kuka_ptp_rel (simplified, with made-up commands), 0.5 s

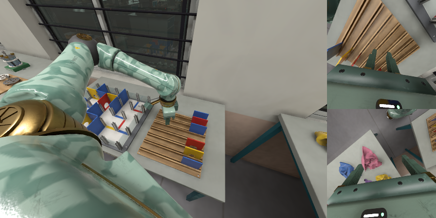R joints 115 -20 68 97 3 154 30, 403 -412 461, 0 0 -100, 0 100 0, 110. L joints 106 57 -117 122 107 -84 48, 398 258 142, 0 0 -100, 66 75 0, 28. Torso joints 325. Base. Head 41 48. Camera 132 52 591, 51 44 -74, 65 -76 0

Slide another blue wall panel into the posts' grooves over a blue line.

L: PTP_REL {A1 -4.34, A2 -20.00, A3 5.78, A4 -18.60, A5 5.53, A6 -0.61, A7 -14.99}
